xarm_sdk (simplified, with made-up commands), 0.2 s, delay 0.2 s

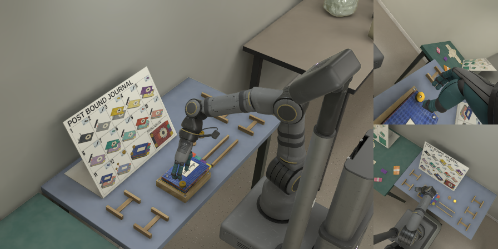R 347 165 109, 0 0 -100, -13 99 0, 37, tips 13 14 105, 18 64 105, 4 64 105. Base. Camera -305 1083 1264, 44 -63 -64, -80 -60 4
arm.set_servo_cartesian([347.5, 164.9, 108.8, -180.0, 0.0, -172.7])
arm.set_gripper_position(391)
arm.move_thumb(13.3, 14.2, 104.8)
arm.move_index(17.9, 64.0, 105.2)
arm.move_middle(3.5, 63.9, 105.1)
base.move(0.0, 0.0, 0.0)

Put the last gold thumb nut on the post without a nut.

arm.set_servo_cartesian([373.6, 135.9, 102.7, -179.8, -2.1, -182.0])
arm.set_gripper_position(390)
arm.move_thumb(13.1, 14.5, 104.8)
arm.move_index(17.9, 63.8, 105.2)
arm.move_middle(3.6, 64.0, 105.1)
base.move(-0.1, -0.1, 0.0)
